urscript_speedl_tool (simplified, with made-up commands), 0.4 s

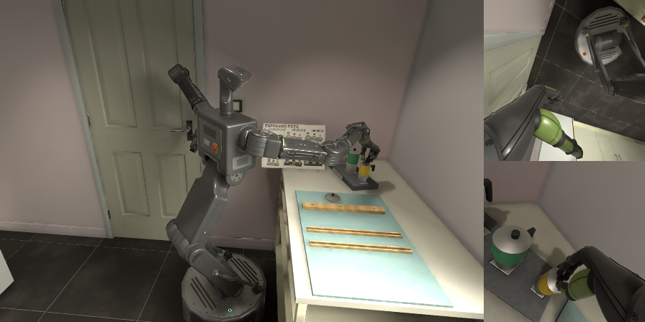R 685 628 1381, 0 100 1, 96 0 26, 6, tips 16 35 124, 24 57 126, 6 55 123, -10 43 56, -22 42 51. L -280 623 1578, -51 30 -81, -3 -94 -33, 96, tips 15 12 123, 21 -106 124, 4 -106 125, -13 -107 122, -28 -104 102. Base. Camera 785, 1 42 91, 100 -2 0

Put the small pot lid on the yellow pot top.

right: speedl(in_tool([0.000, 0.000, 0.000, 0.00, 0.00, 0.00]), a=5)
right: rq_move(232)
right: set_thumb([-0.009, -0.025, 0.007])
right: set_index([0.005, 0.028, 0.008])
right: set_middle([0.000, 0.006, 0.001])
right: set_ring([0.000, 0.000, 0.000])
right: set_little([0.000, 0.000, 0.000])
left: speedl(in_tool([0.000, 0.000, 0.000, 0.00, 0.00, 0.00]), a=5)
left: rq_move(0)
left: set_thumb([0.000, 0.000, 0.000])
left: set_index([0.000, 0.000, 0.000])
left: set_middle([0.000, 0.000, 0.000])
left: set_ring([0.000, 0.000, 0.000])
left: set_little([0.000, 0.000, 0.000])
set_base([0.000, 0.000, 0.000])
